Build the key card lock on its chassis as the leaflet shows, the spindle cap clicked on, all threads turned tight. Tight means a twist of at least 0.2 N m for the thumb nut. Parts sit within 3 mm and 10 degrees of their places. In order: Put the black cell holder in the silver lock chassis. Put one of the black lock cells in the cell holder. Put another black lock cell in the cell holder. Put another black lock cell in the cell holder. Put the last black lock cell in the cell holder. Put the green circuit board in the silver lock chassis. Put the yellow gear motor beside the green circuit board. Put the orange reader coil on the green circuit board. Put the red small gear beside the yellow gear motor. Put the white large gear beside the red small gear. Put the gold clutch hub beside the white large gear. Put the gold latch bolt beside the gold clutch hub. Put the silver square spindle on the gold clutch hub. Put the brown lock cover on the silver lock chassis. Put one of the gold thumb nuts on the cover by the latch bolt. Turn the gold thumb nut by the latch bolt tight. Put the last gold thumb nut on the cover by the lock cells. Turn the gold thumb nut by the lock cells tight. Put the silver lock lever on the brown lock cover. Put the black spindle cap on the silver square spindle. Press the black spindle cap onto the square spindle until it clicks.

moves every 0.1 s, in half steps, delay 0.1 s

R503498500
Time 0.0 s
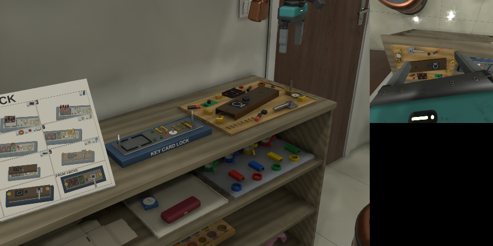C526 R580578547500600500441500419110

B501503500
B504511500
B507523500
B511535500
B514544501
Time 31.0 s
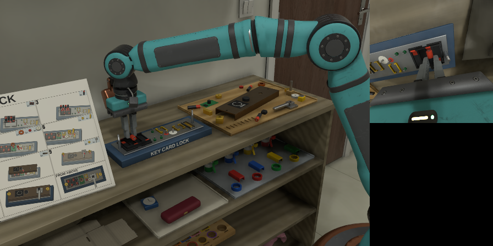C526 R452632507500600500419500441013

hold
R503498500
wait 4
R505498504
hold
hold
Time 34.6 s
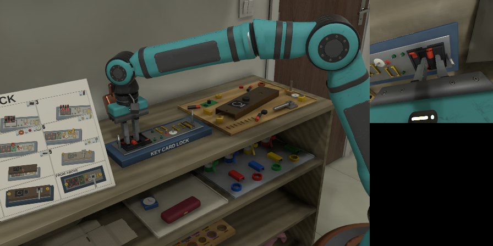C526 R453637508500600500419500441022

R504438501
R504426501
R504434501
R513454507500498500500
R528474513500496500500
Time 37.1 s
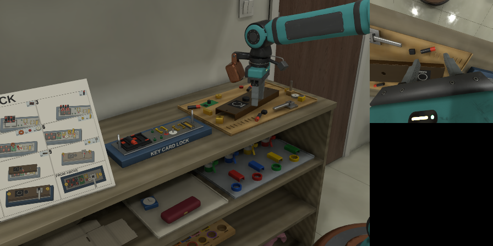C526 R558628556499600500457499409060

R505534502
R499526498
R501516497
hold
R502502499
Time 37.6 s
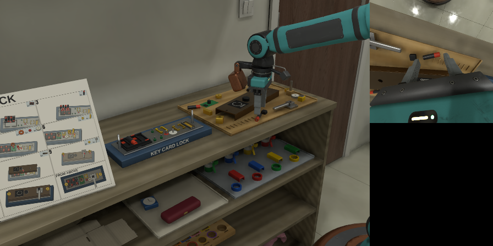C526 R560636557500600500458500409060

hold
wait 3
R499498498
R498498496
hold
hold
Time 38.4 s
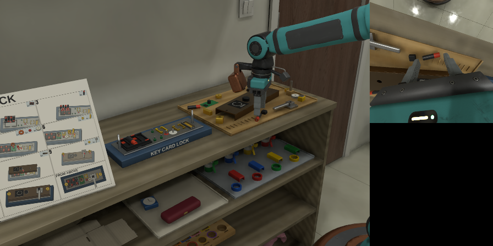C526 R560637557500600500458500409060

R502498499
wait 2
R502504499
R502510499
R502516499
R502518499
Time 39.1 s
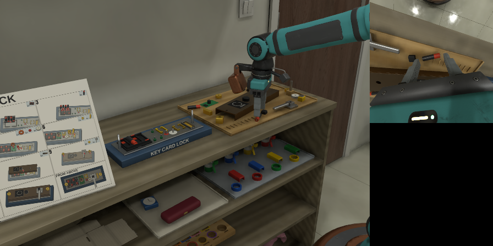C526 R560638557500600500458500409060

R501518497
R501514497500500500497
hold
R502502499500500500481
hold
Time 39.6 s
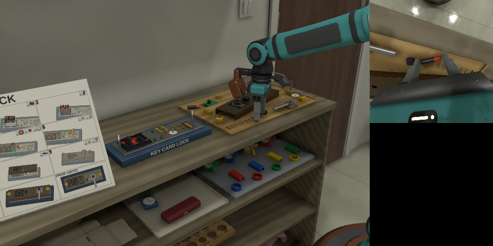C526 R560642557500600500458500409050

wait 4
R502498499
R502492499
R502482499
R499460498
R494438496500502500500
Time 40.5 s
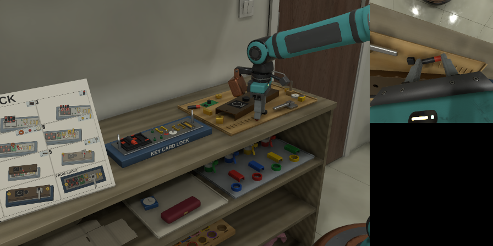C526 R560640557500600500458500409049

R480424490500510500500
R459424479500522500500
R430438465500538500500
R405456454498552501500
R382474444495564503500
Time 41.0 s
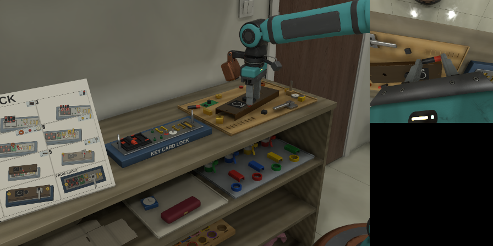C526 R551625552500600500443500418049

R371488437495570506500
R363496434491572508500
R363498433489572509500
R362498433486572510500
R363498434487574509500
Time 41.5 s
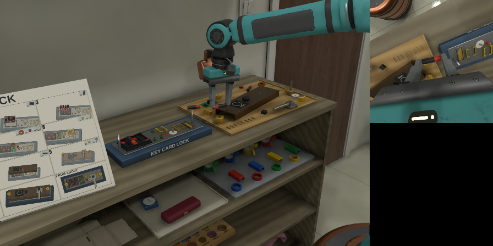C526 R520623538495600496408494461049

R362498433485574507500
R363498434482572508500
R362498435481572506500
R363498436480572504500
R362498436482572502500
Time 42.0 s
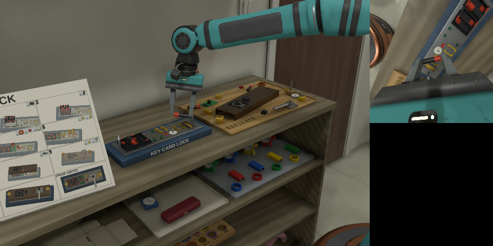C526 R488623523486598489403488519049

R366500436482572501500
R368502438484570498500
R377506443484566495500
R394514452487556495500
R418518463489544496500
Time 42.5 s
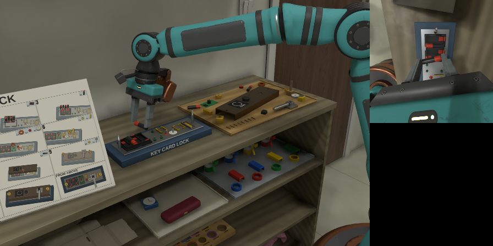C526 R458624509481597486428496569049

R449522475494528497500
R473522488496516499500
R491522495
R498518499
R503512500
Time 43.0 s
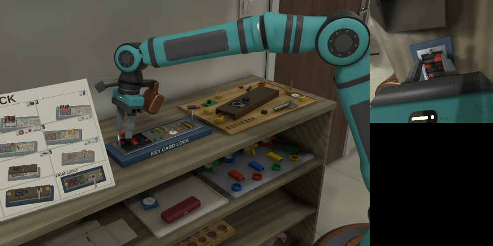C526 R448629504481597485441501581049

R502508501
R502504501
hold
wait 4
R504496501
R506496502
